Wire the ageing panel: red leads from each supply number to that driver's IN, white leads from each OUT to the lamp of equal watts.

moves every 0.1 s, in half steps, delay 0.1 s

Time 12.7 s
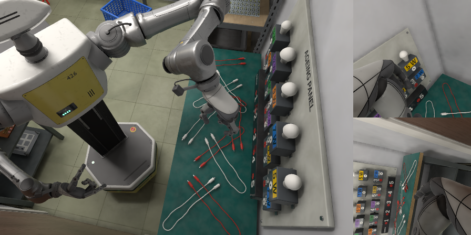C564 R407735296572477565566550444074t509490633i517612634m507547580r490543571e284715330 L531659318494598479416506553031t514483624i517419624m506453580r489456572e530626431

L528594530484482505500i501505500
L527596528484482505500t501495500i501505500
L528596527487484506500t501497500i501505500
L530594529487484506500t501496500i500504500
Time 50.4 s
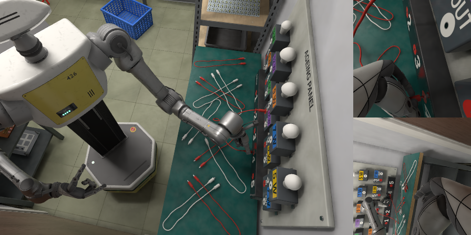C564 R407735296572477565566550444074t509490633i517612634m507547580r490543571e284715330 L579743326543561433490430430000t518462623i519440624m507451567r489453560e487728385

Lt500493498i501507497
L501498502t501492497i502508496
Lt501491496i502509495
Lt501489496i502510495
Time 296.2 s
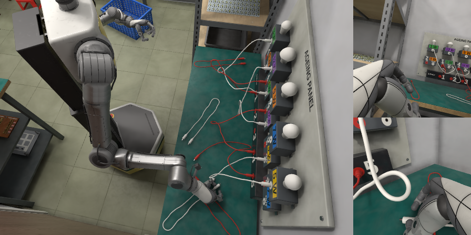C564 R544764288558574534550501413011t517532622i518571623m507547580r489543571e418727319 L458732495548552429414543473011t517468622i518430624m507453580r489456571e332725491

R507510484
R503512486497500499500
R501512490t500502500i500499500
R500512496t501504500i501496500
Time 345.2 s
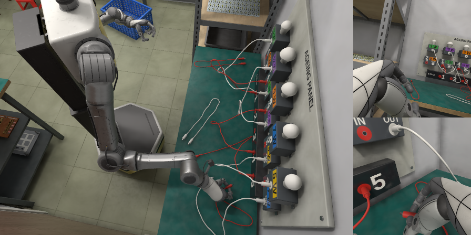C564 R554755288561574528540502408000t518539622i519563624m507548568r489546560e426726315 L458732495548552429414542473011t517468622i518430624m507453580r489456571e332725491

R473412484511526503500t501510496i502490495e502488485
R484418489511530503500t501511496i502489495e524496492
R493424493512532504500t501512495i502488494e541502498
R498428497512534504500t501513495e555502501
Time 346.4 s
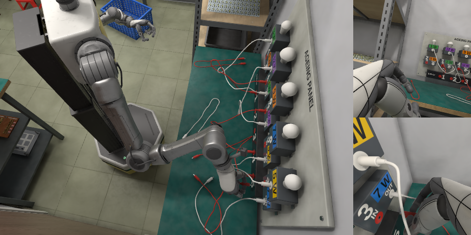C564 R566715286567574506481525405000t518540622i519562623m507548568r489547561e465719316 L458732495548552429414542473011t517468622i518430624m507453580r489456571e332725491

R527504509t501511496i502490495
R510500505t501509497i502491496
Rt500505499i501495498
hold
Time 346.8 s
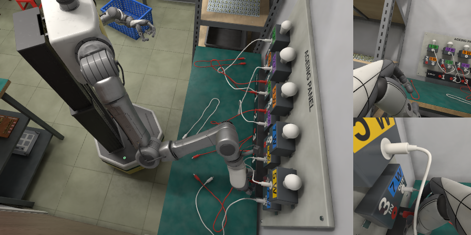C564 R572716288566574505479526406000t518540622i519563624m507548568r489547560e469719318 L458732495548552429414542473011t517468622i518430624m507453580r489456571e332725491

Rt501506498i501494497
R498498501500502500500
hold
hold
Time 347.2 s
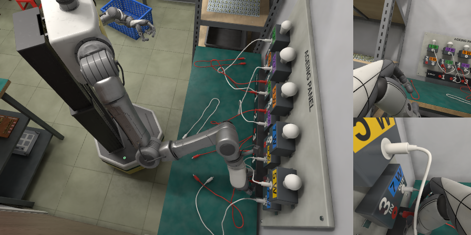C564 R572716288567574505479526406000t518540623i519563624m507548568r489547560e469719318 L458732495548552429414542473011t517468622i518430624m507453580r489456571e332725491

hold
hold
hold
hold
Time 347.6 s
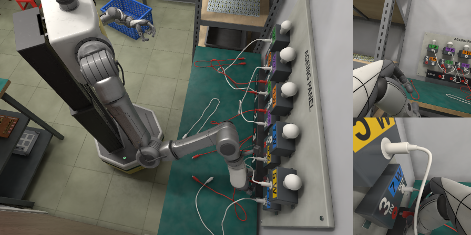C564 R572717288567574505478526406000t518540622i519563624m507548568r489547560e469719318 L458732495548552429414542473011t517468622i518430624m507453580r489456571e332725491

hold
R501498502
R503498501501500502500
R504496500
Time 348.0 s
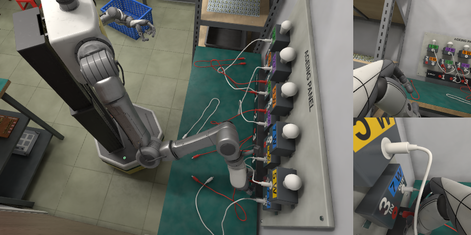C564 R572717288567574505478526406000t518540622i519563624m507548568r489547560e469719318 L458732495548552429414542473011t517468622i518430624m507453580r489456571e332725491

R507496500499500503500
R507498500499500503500
R506498499
R506496499
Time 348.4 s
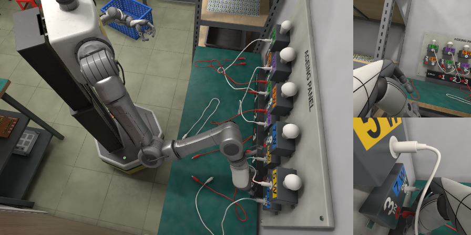C564 R574717288565576505478525406000t518540622i519563624m507548568r489547560e472718318 L458732495548552429414542473011t517468622i518430624m507453580r489456571e332725491

R504496500
hold
hold
Rt501508497i501492496m500500501r500500501
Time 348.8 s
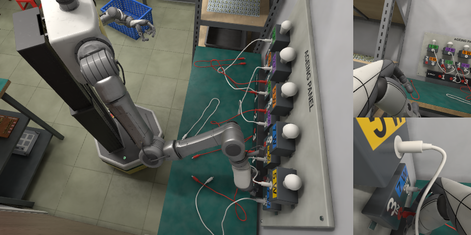C564 R575717287565576505478525406000t518540622i519563624m507548568r489547560e473717318 L458732495548552429414542473011t517468622i518430624m507453580r489456571e332725491

Rt501513495i502487494r500499502
R500496500t502518493i503483491
Rt502518493i503483491r500500501
R504496500t502520492i503481490m500500499r500501499
R509496499t503523489i504478487
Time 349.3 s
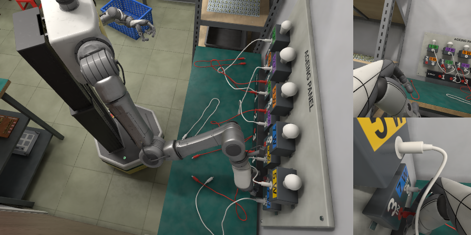C564 R575717287565576505478525406000t518541622i520562623m507548569r489546562e473717318 L458732495548552429414542473011t517468622i518430624m507453580r489456571e332725491

R509498499t503526486i503475483
R509498499t504530484i505472481
Rt504533481i507470478
R506500499t505536478i508468475
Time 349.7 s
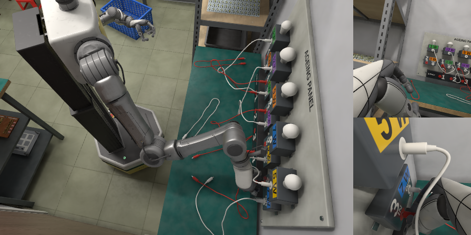C564 R576716287565576505478525406000t518541622i519562623m507548568r489547560e474716318 L458732495548552429414542473011t517468622i518430624m507453580r489456571e332725491

Rt505536478
Rt505536478
Rt505536478i508467475
Rt505536478
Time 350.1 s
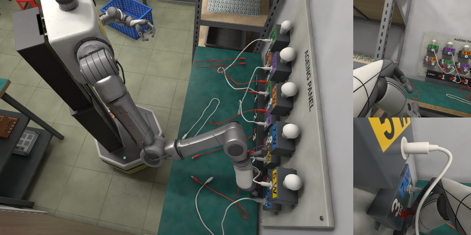C564 R577716287565576505478525406000t518541622i519562623m507548568r489547560e474716318 L458732495548552429414542473011t517468622i518430624m507453580r489456571e332725491

R506500499t505536478
R511500498t505536478
R512500497t505536478
R514498496t505536478
Rt505536478
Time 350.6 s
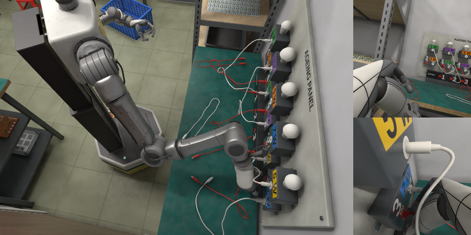C564 R577716287565576505478525406000t518541622i519562623m507548568r489547560e475716319 L458732495548552429414543473011t517468622i518430624m507453580r489456571e332725491

Rt505536478
Rt505536478
Rt505536478
Rt505535479i508468476
R512498497t503526486i506475484m500499503r500499502
R511498498t500507496i502492495m500499506r500497507
R506498499t498493500i499506500m500497509r500498507
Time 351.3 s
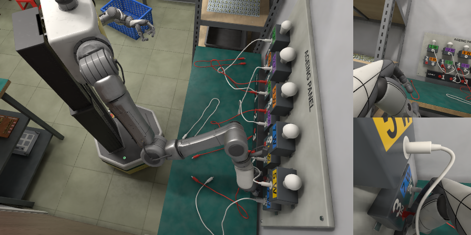C564 R577716287565576505478525406000t518540622i519562623m507547570r489545563e475716319 L458732495548552429414543473011t517468622i518430624m507453580r489456571e332725491

R503498501t499491500i499508501m500499505r500499506
R495496503t498490500i498510501r500499505
R482492504t499492500i499505501m499500502
R464482503t499495500i500501500m499501505e479504489
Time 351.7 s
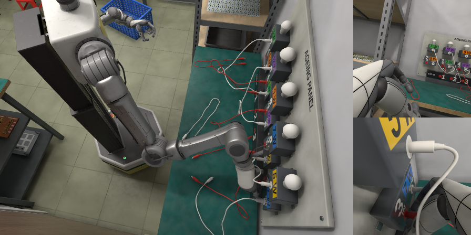C564 R577716287565576505478525406012t516531622i518571624m507546576r489543570e474716319 L458732495548552429414542473011t517468622i518430624m507453580r489456571e332725490

R451476504500498500500t500499500e469506484
R433472506500494500500m500501502
R416474512500492500500t500503500i500499500
R402476516499490498500
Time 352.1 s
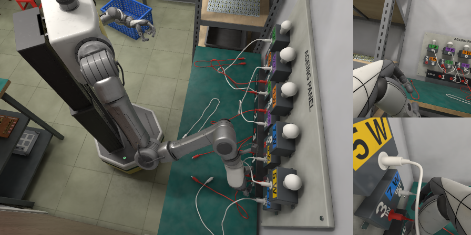C564 R566712288565576507480525405014t516529622i518571624m506547580r489543571e468718316 L458732495548552429414542473011t517468622i518430624m507453580r489456571e332725491

R396480517499488498500m500500501e417520488
R396480517500486500500e414516487
R398482518500484500500e416514493
R415490515499480498500e420512496
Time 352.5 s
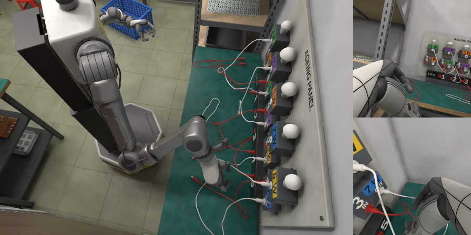C564 R544707292565575512490525404011t517531622i518570624m507547580r489543571e451723314 L458732495548552429414542473011t517468622i518430624m507453580r489456571e332725491

R437498508499476498500e424508495
R463510504501470497500e431502495
R484518501500466496500e436498495
R492522498500464496500
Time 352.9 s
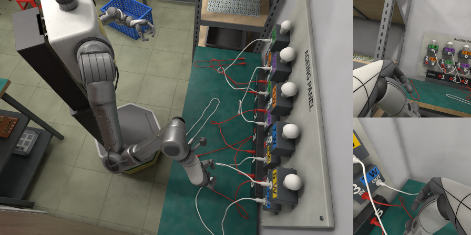C564 R533708294563573525509524403011t517531622i518570624m507547580r489543571e434724313 L458732495548552429414542473011t517468622i518430624m507453580r489456571e332725491

R493522497499462494500
R493522497499462494500
R495522496499464494500
R496522498497464495500
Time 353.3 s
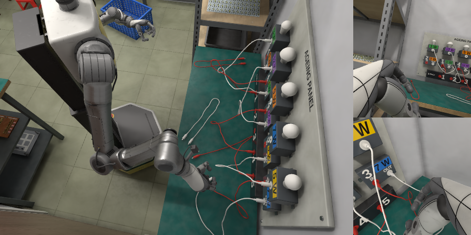C564 R531713294557572541537522410011t517531622i518570624m507547580r489543571e422723312 L458732495548552429414542473011t517468622i518430624m507453580r489456571e332725491

R496522498497464495500
R496522498499464494500
R496522498500462496500
R497522499500462496500
